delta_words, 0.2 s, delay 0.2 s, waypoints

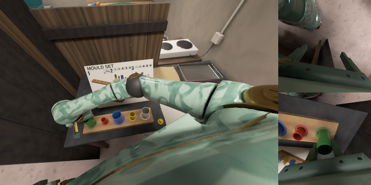R -301 536 176, -12 98 17, -84 -1 -54, 41. L -345 562 -117, 0 100 0, -89 0 -46, 110. Base. Head -28 55. Camera 627, 0 82 57, 100 0 0

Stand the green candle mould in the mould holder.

R right 1 down 4 away 1 tipaway 0 close 6 L right 0 tipaway 0 B500500500
